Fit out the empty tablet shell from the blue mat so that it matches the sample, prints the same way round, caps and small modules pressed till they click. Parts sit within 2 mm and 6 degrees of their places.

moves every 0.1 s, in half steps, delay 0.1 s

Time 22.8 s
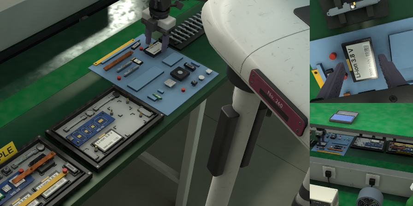C542 R520756609500600500578500437059e594677560

hold
R500504500
hold
R500500500
R500500500500500500493
hold
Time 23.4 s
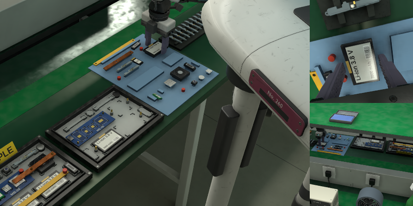C542 R520757609500600500578500437059e594678560

hold
hold
R500500500500500500493
hold
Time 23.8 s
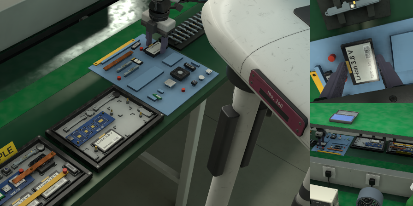C542 R520757609500600500578500437050e594678560

R500498500500500500493
R500482500
R499466496
R495456473
R489458445
